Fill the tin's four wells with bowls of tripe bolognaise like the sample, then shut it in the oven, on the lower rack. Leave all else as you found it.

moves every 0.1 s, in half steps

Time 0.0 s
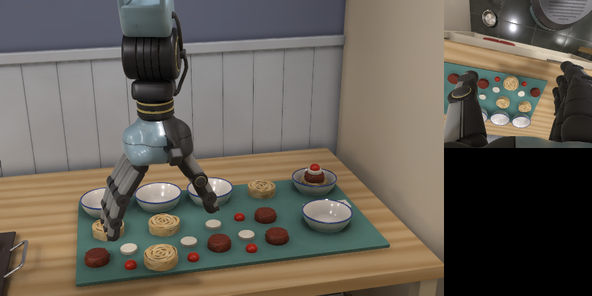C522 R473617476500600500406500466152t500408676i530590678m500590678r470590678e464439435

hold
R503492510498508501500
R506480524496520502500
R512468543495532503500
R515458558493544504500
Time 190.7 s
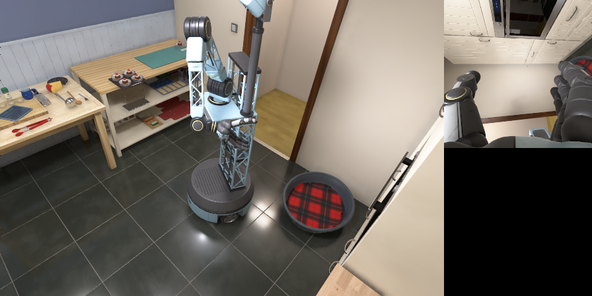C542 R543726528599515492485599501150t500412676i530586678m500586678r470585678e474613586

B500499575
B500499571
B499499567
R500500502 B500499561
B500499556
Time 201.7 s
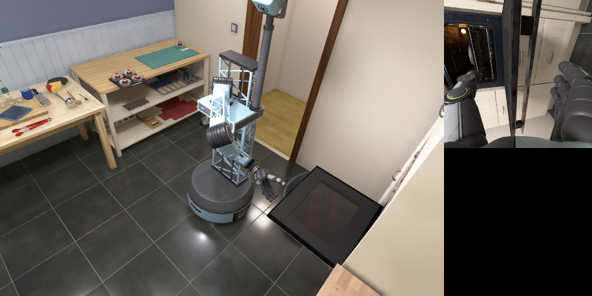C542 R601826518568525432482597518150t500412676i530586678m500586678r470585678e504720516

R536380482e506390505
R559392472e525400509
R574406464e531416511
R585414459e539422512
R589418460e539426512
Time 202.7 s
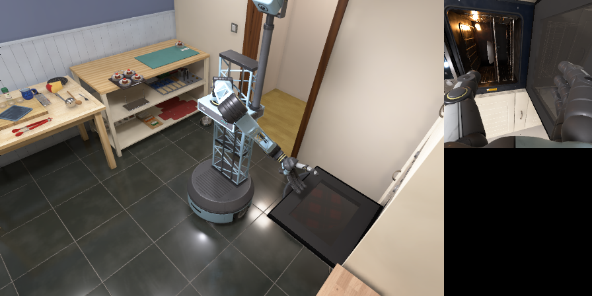C542 R634787503569525432482597518150t500412676i530586678m500586678r470585678e518681521

R509490495
hold
hold
Rt500501500i500496500m500497500r500496500
Ri500485504m500486504r500484504
Ri500481504m500481504r500481504
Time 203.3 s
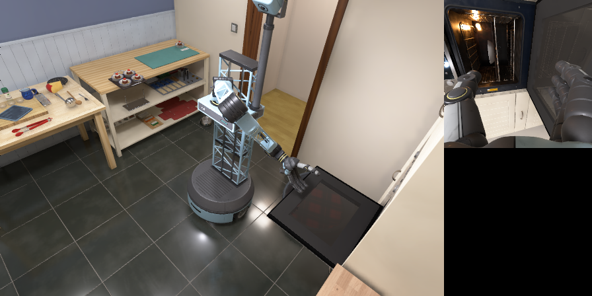C542 R635786502569525432483597518141t500413676i530577680m500578680r470576680e518681522

Ri500481504m500481504r500481504
Ri500481502m500481502r500481502
Ri500481501m500481501r500481501
Ri500481500m500481500r500481500
Ri500481499m500481499r500481499
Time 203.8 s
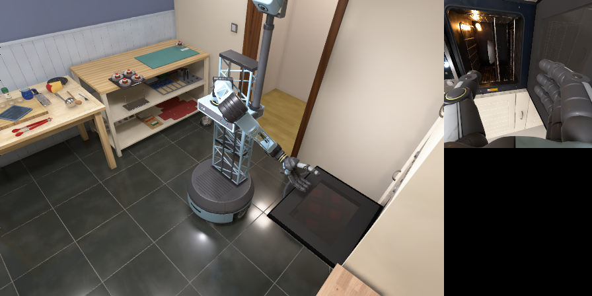C542 R635786502569525432483597518111t500413676i530547683m500548683r470546683e518681522

Rt500499499i500482498m500482498r500482498
Rt500498499i500482497m500482497r500482497
Rt500497499i500482496m500482496r500482496
Rt500497500i500483496m500482496r500483496
Rt500497500i500483495m500483495r500483495
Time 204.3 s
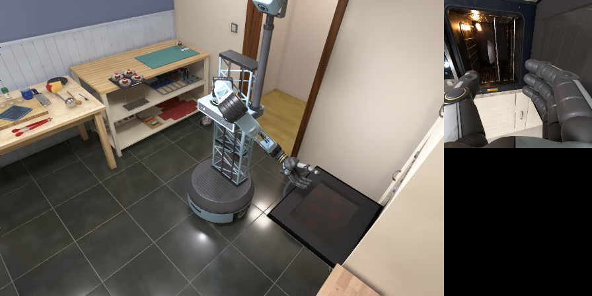C542 R635786502569525432483597518086t500410675i530519678m500520678r470519678e518681522

Rt500498500i500483494m500483494r500483494 B500500499
Ri500485494m500484494r500484494 B500500497
Ri500488495m500488495r500489495 B500500492
B500500487
Ri500497499 B500500483
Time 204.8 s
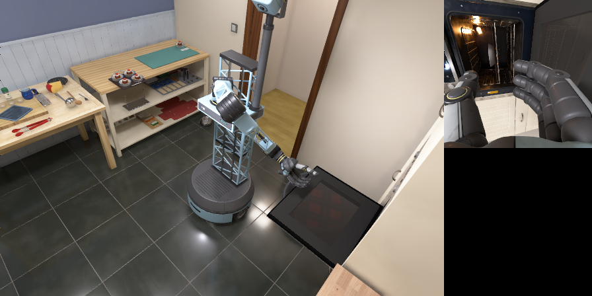C542 R631786500567525430483597518069t500408675i530500671m500501671r470501671e516681522

Rr500499500 B500500479
B500500475
R498500500 B499500471
B499500467
B500500462
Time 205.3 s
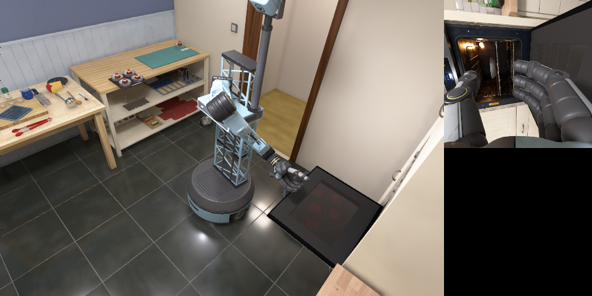C542 R618786491561525425485597519069t500408675i530500671m500500671r470500671e504681523

B500500458
B500500455
B499500451
R498498500 B499500448
B499500444
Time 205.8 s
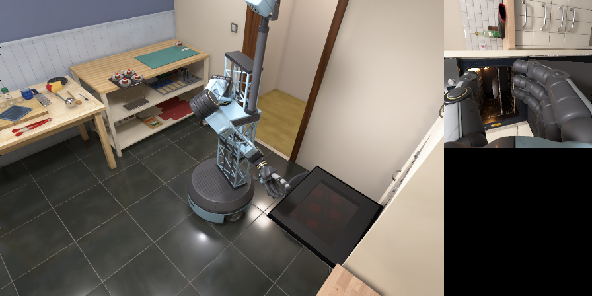C542 R591786477548525416488597522069t500408675i530500671m500500671r470500671e484681527

B500500441
B500500437
B500500434
B499500431
B499500429
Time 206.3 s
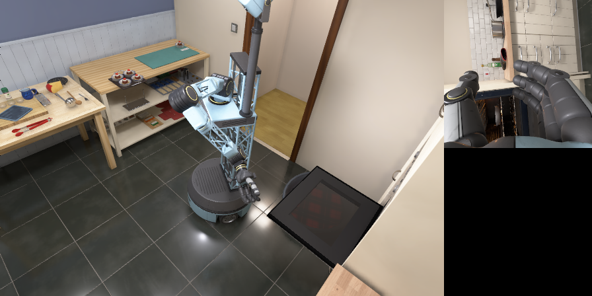C542 R546786465526525407494597524069t500408675i530500671m500500671r470500671e457681538

B499500426
B500500423
R498500502 B499500421
B499500419
B499500418
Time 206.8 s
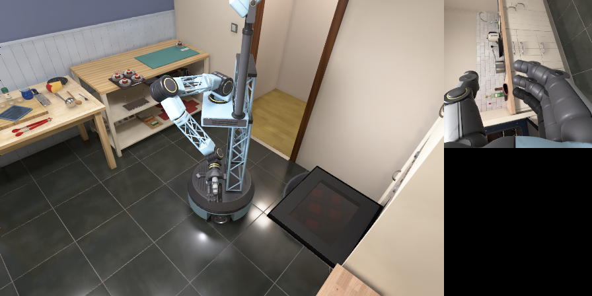C542 R495786465500525403500597525069t500408675i530500671m500500671r470500671e430681559

B500500416
B499500414
B499500413
B499500412
B500500411
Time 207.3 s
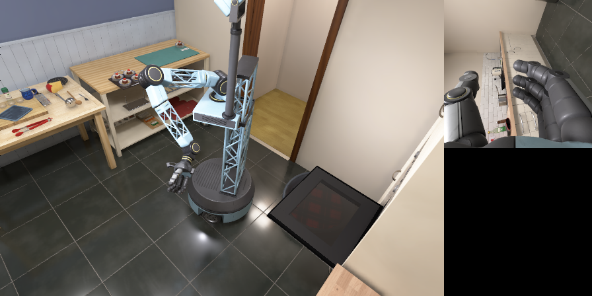C542 R441786481471525408508597524069t500408675i530500671m500500671r470500671e407681589

B499500410
B499500410
B499500410
B499500410
B499500410
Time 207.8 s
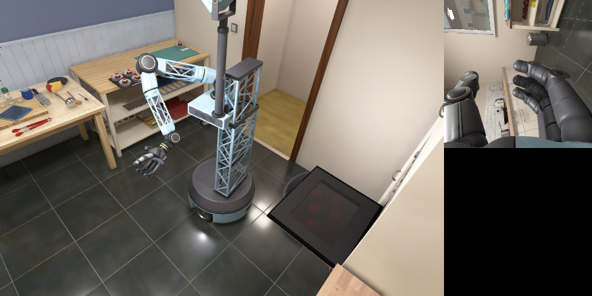C542 R392786513444525421515597520069t500408675i530500671m500500671r470500671e393681627

B499500411
B500500411
B499500412
B499500413
B499500414
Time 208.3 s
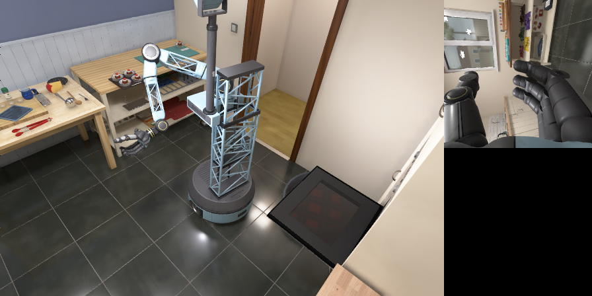C542 R357786559422525442520597515069t500408675i530500671m500500671r470500671e392681667

B500500416
B499500417
B499500419
B499500421
B500500424
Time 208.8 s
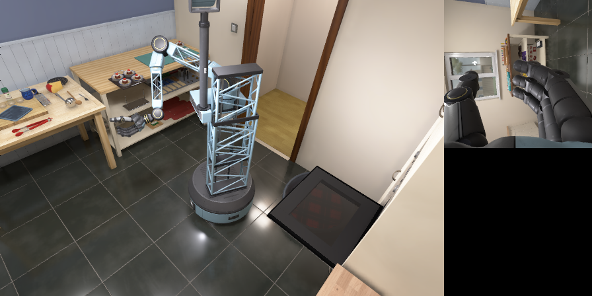C542 R337786608409525466523597508069t500408675i530500671m500500671r470500671e402681703

B499500426
B499500429
B499500431
B500500434
B500500437
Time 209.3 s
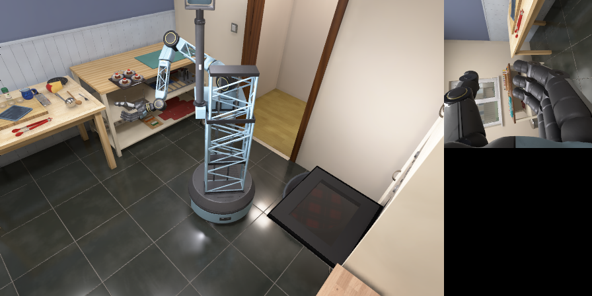C542 R333786654404525489525597503069t500408675i530500671m500500671r470500671e419681730

R500498498 B499500441
B499500444
B499500448
B500500451
B500500455
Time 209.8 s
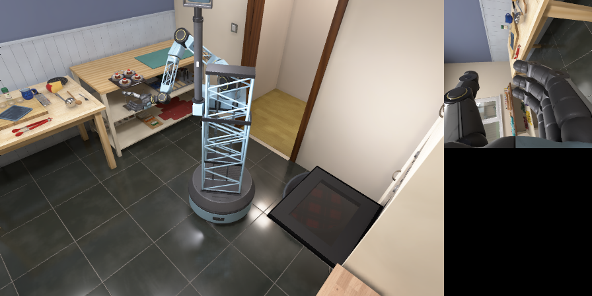C542 R336786688403525507525597498069t500408675i530500671m500500671r470500671e436681748

R500500498 B500500458
B499500463
B499500467
B500500471
B500500474
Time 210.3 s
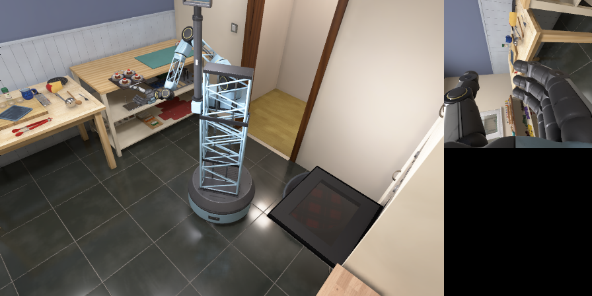C542 R342786710405525519524597495069t500408675i530500671m500500671r470500671e449681757

B500500479
R500500498 B500500483
R500500496 B500500488
R500500498 B500500492
hold
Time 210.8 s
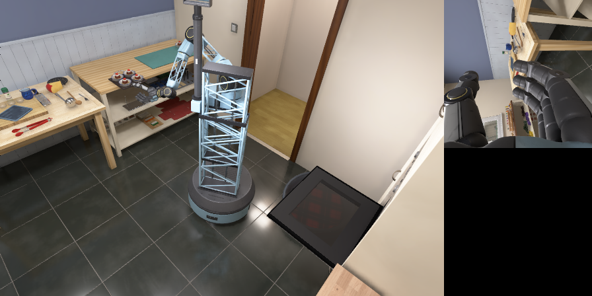C542 R345786718406525523524597494069t500408675i530500671m500500671r470500671e455681761

hold
hold
R497508526500506500500
R492516557498512498500
R488526591498520496500e511514513
R486530607498524496500e511516513
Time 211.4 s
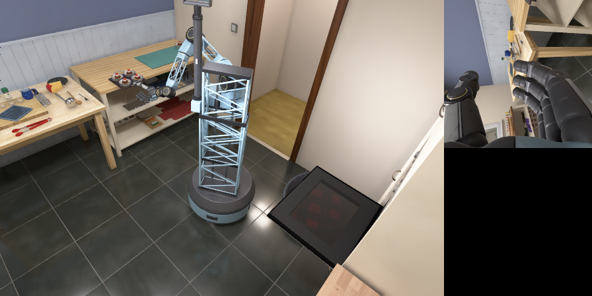C542 R344789728408526530525597491068t500408675i530500671m500500671r470500671e456683763

R485534615498526496500e503520508
R485538621496526496500e505522511
R482536625496526496500e505522511
R484536625496528496500e501526508
R482536625498528496500e495530506
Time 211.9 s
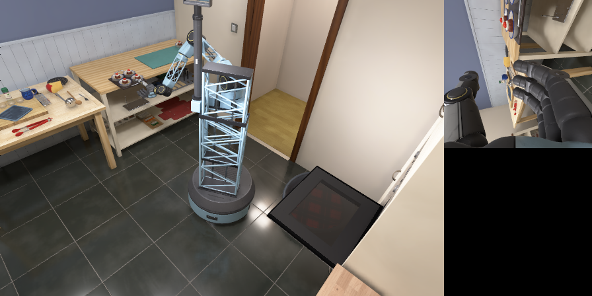C542 R339799759418530549525595484068t500408675i530500671m500500671r470500671e457689766

R483536621499528494500e492532503
R485534615499526494500e492532503
R486530607498524496500e492528501
R488524587498520498500e490526499
R491518563498514498500e490518497
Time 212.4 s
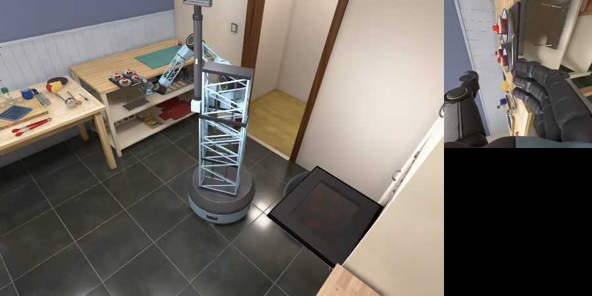C542 R335807787431533564524594477068t500408675i530500671m500500671r470500671e455697767

R496510532498508498500e492510497
Re494504497
R500500498
hold
R500498500
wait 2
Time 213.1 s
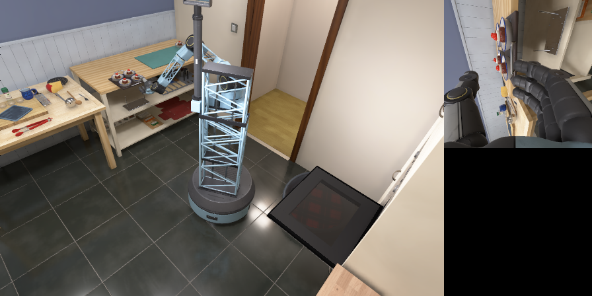C542 R335808791433534566524594476068t500408675i530500671m500500671r470500671e455698766

R502498500
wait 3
R486518517502500500500
R472536535
R462552548502498502500
R460554552
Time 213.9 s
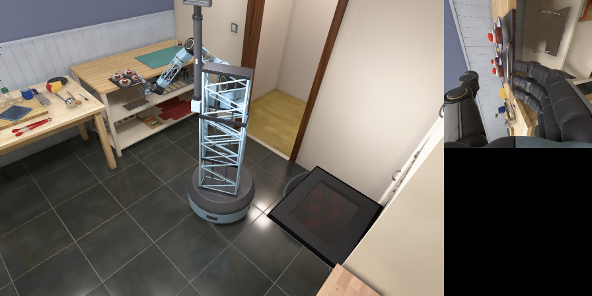C542 R330814796433534566524594477068t500408675i530500671m500500671r470500671e453705766

R460554554502498502500
R455550557502498502500
R449536559502498502500
R443520562e466552476
R439508564502500502500e467548472
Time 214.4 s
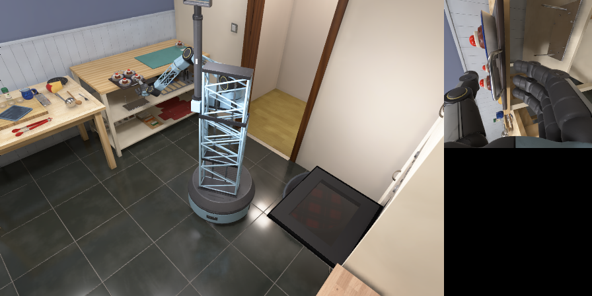C542 R317824811432532566523595478068t500408675i530500671m500500671r470500671e447721763

R437504561e463548468
R439500562502500502500
R441498558
R452500549506500505500
R466500536509500509500
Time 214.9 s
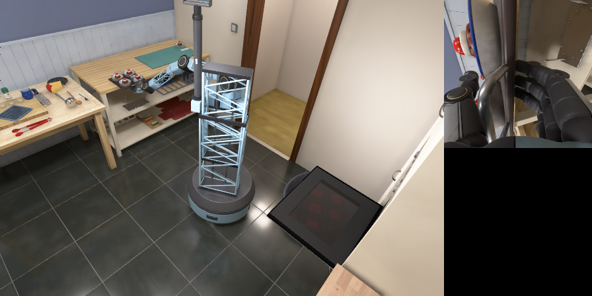C542 R302825825431529566521596480068t500408675i530500671m500500671r470500671e439735754

R482504516
Rt500496498
Rt500493497
Rt500490495
Rt500491496
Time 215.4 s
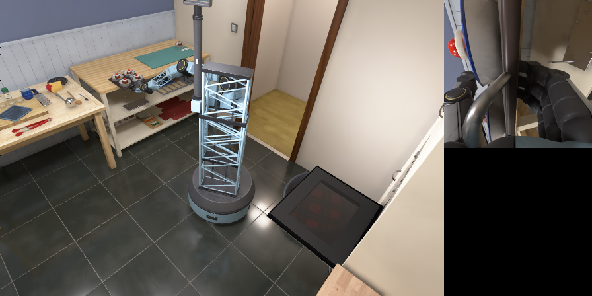C542 R300825827430526567519597482074t500402673i530500671m500500671r470500671e437740751

hold
Rt500501500e491494491
Rt500509504e485488486
Rt500515506e483490486
R502502500502500502500t500518506e485496488
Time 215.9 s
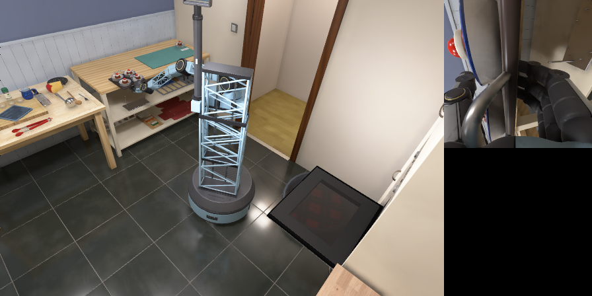C542 R300825827430526567519597482072t500405674i530500671m500500671r470500671e435738750

R500496502507500507500t500515505e489510489
R498492504513500513500t500507502
R497488506514502516500t500494499
R498482504514502516500t500490497
R498470504514500516500t500488496
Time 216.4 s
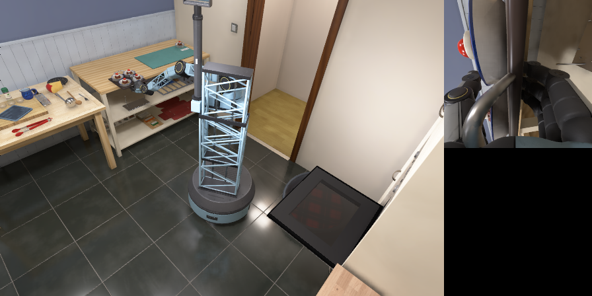C542 R299822828429515569511599489066t500411676i530501671m500501671r470501671e434742747

R500458504515500514500t500485493i500499499e508508505
R502446500511500511500t500485492i500495498m500495498r500494497
R509438495t500486493i500488495m500488495r500487493
R522430482t500494497i500485492m500485492
R540426466t500506503
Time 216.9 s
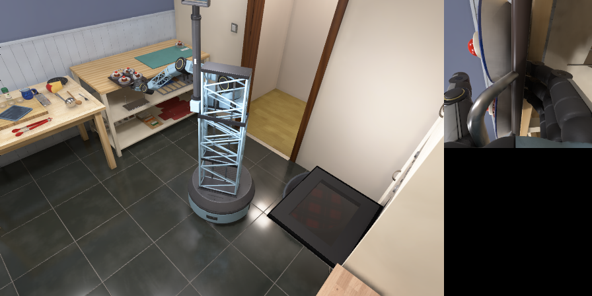C542 R299814827428510569507600493092t500392667i530507674m500508674r470508674e437734752

R558436450
R569452439
R576466432
R574472432
R572474436e509476507
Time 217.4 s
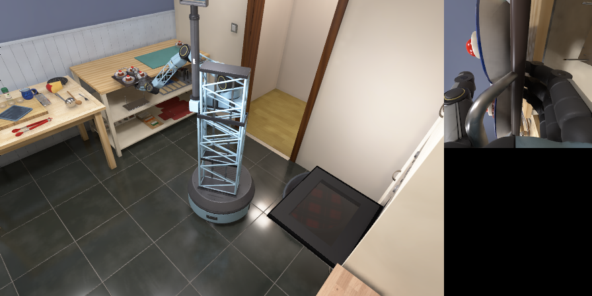C542 R315805813428510569507600493083t500401672i530506673m500507673r470507674e447713762

R567482437e506478503
R564486435e504484502
R558488434e509490507
R556492434e508488505
R562486434e508490505
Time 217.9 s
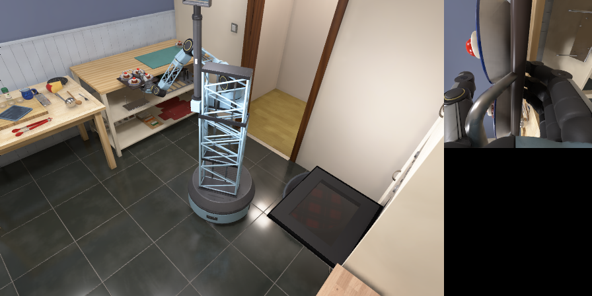C542 R332803797428510569507600493082t500401672i530506673m500506673r470507674e451704764

R570476433e513486508
R572474434e509490505
R570480431e506494503
R566482433e506498503
R564484433e506500503
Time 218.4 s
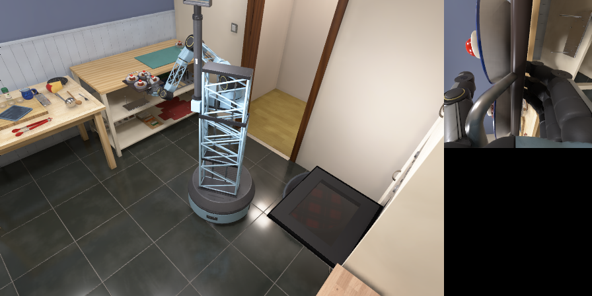C542 R350800780428509569507600493082t500401672i530506673m500506673r470506673e455697766

R568480433e502500500
R570478433507500507500e500502500
R568482433e498506500
R563484439e494512497
R557484444e491512495
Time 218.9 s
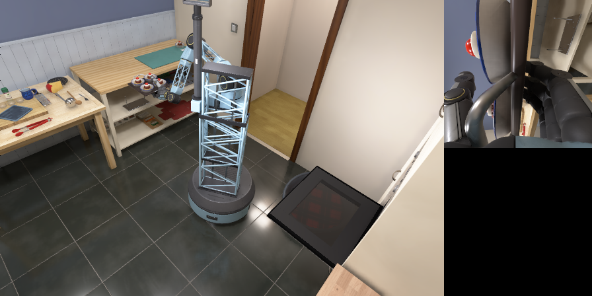C542 R367797764428509569507600494082t500401672i530506673m500506673r470507673e457694767

R546484453
R536488464
R520490480
hold
hold
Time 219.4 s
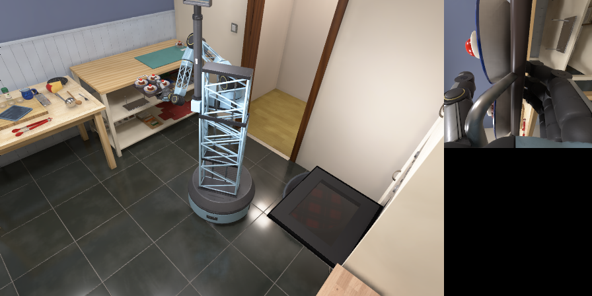C542 R375795757428509569506600494082t500401672i530506673m500506673r470506673e457695767

hold
hold
hold
B500500503
B500500508
B500500513
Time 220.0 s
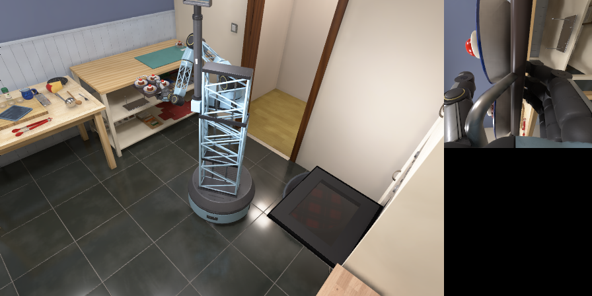C542 R374796756428508569506600494082t500401672i530506673m500506673r470506673e456695767

B500500517
B500500521
R500492496 B501500526
R500494496505500507500 B501500530
B501500535
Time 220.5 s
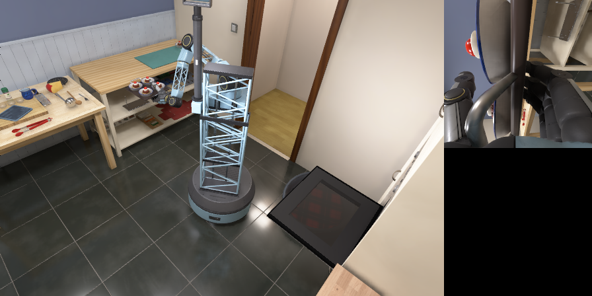C542 R366796744423508563506600495082t500401672i530506673m500506673r470506673e447695761

R502494500507500507500 B500500538
R500490498507500509500 B500500542
B500500546
B501500550
R500492498505498507500 B501500554
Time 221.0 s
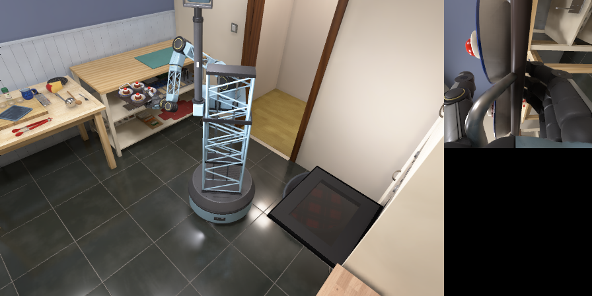C542 R355796723415506552505600496082t500401672i530506673m500506673r470506673e431696749

B501500557
B500500561
B501500564
B501500567
B501500569
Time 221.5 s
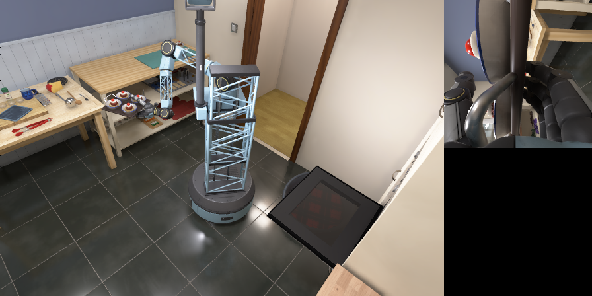C542 R342796683405506530506600498082t500401672i530506673m500506673r470506673e412696728

B501500572
B501500575
R502494498 B501500578
B501500580
B501500582
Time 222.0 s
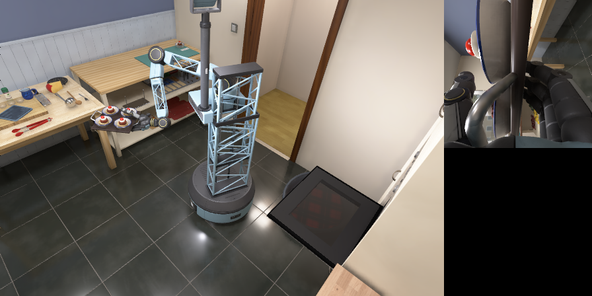C542 R340796635400506504506600499082t500401672i530506673m500506673r470506673e395697697

B501500583
R502492500501500508500 B501500585
B501500586
B501500588
B501500589
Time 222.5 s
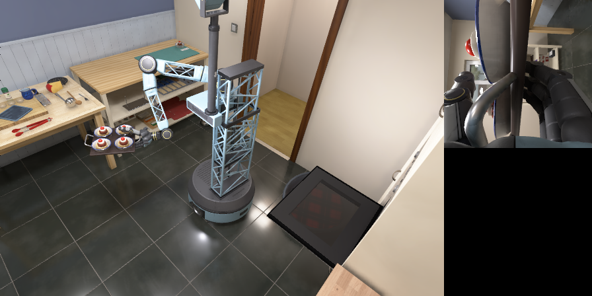C542 R350796588403506478505600501082t500401672i530506673m500506673r470506673e387697658

B501500590
B501500590
B501500590
B501500590
B501500590
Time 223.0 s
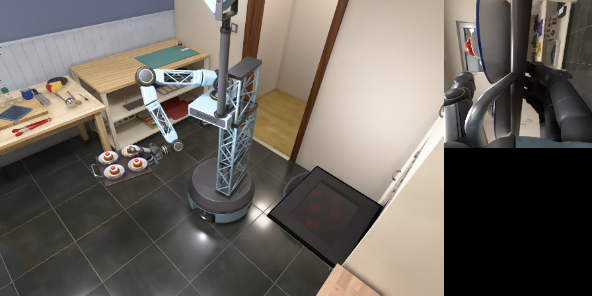C542 R381796535416506446505600503082t500401672i530506673m500506673r470506673e391697617

B501500589
B501500589
B501500588
B502500587
B502500586
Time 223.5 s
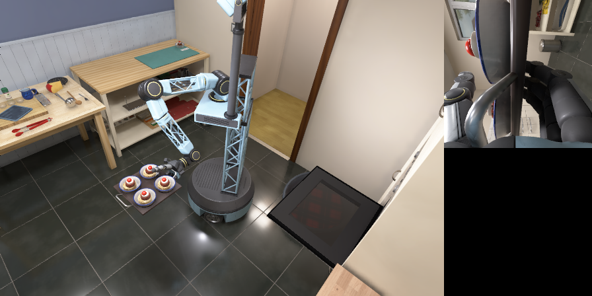C542 R423796498436506423504600504082t500401672i530506673m500506673r470506673e408697579

R500492504495500506500 B501500585
B501500583
B501500581
B501500579
R500492502 B501500576
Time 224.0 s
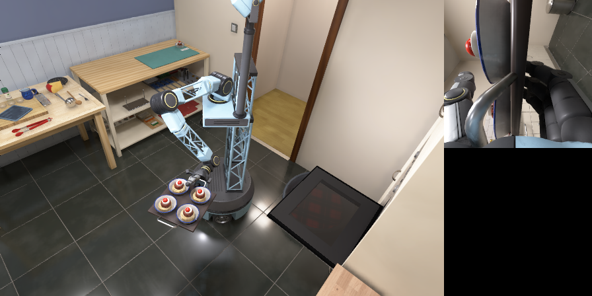C542 R470796477461506408502600505082t500401672i530506673m500506673r470506673e432697550

B501500574
B501500571
B501500569
B501500566
B501500563
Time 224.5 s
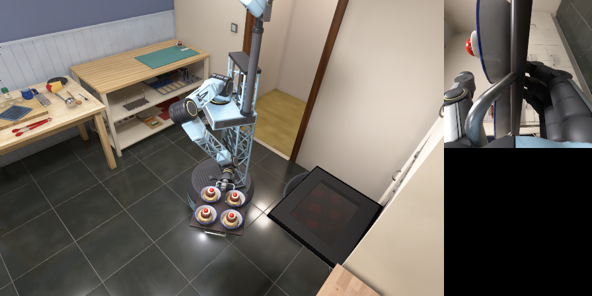C542 R515796471485506401501600506082t500401672i530506673m500506673r470506673e460697532

B501500559
R498492502 B500500555
B500500552
B501500548
B501500545
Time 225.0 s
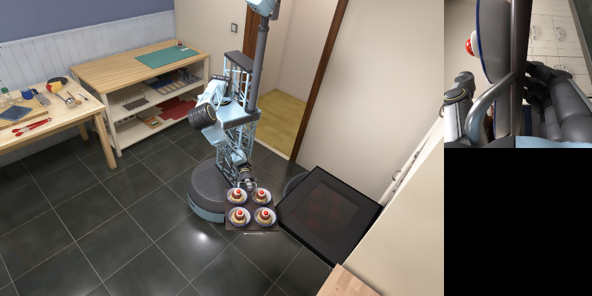C542 R546796473502506400499600506082t500401672i530506673m500506673r470506673e483697523

B501500541
R498492502 B500500537
B500500532
B500500528
B501500524
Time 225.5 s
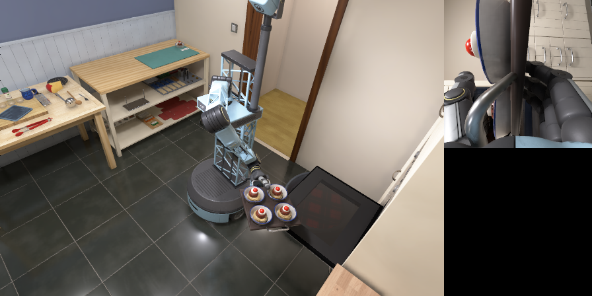C542 R571796478516506401499600505082t500401672i530506673m500506673r470506673e499696520

B501500520
B500500515
R496492500492502497500 B500500510
B500500506
hold
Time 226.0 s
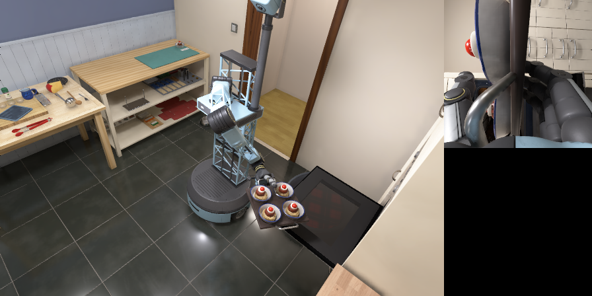C542 R579795481520505402499600505082t500401672i530506673m500506673r470506673e506697519

hold
hold
R511494505494498499500
R527494507494494499500
R547494511494490499500
